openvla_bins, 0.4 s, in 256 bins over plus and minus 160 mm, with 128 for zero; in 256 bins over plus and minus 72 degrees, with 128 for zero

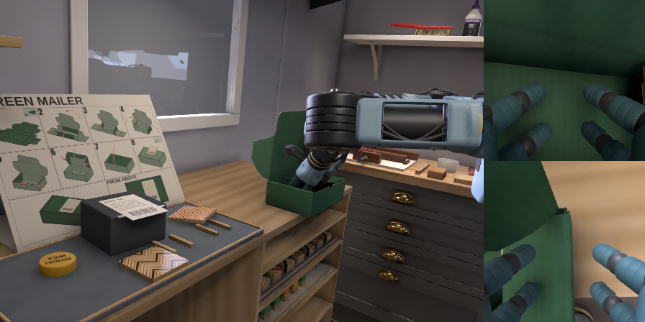R 247 18 1158, -47 79 40, 60 -5 80, 46, tips 19 -31 131, 19 31 131, -19 31 131, -19 -30 131. L 160 86 1084, -26 62 74, 57 -52 64, 30, tips 18 23 131, 19 -23 131, -19 -18 127, -19 23 131. Base. Camera 1226, 8 -97 -22

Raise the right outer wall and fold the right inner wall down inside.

131 153 140 140 126 139 104 128 128 128 128 128 128 128 128 128 128 127 128 128 128 128 128 128 128 68 128 128 128 128 128 128 128 129 128 128 128 128 128 128 128
